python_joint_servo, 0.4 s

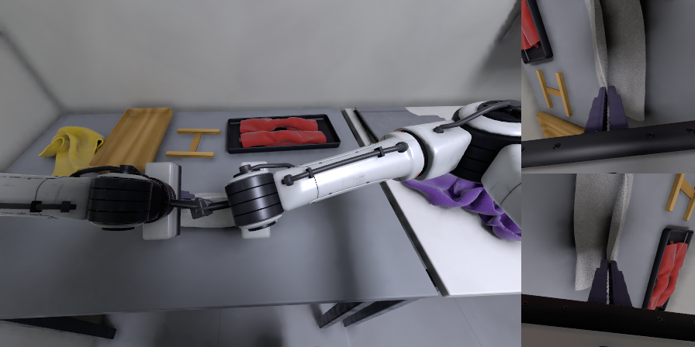R joints 85 12 -100 115 47 -91 15, 448 12 40, 57 2 -82, 82 3 57, 5. L joints 86 49 -104 135 41 -81 5, 448 175 38, 57 2 -82, -82 -3 -57, 5. Torso joints 281. Base. Head 0 48. Camera 149 0 468, 67 0 -74, 0 -100 0
right.servo_j([1.488, 0.204, -1.745, 2.011, 0.821, -1.583, 0.257])
right.gripper.move(0.005)
left.servo_j([1.508, 0.863, -1.810, 2.356, 0.720, -1.417, 0.083])
left.gripper.move(0.005)
torso.move(0.281)
base.move(0.000, 0.000, 0.000)
head.move(-0.001, 0.839)

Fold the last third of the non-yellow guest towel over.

right.gripper.move(0.048)
left.servo_j([1.506, 0.866, -1.812, 2.359, 0.711, -1.418, 0.085])
left.gripper.move(0.046)
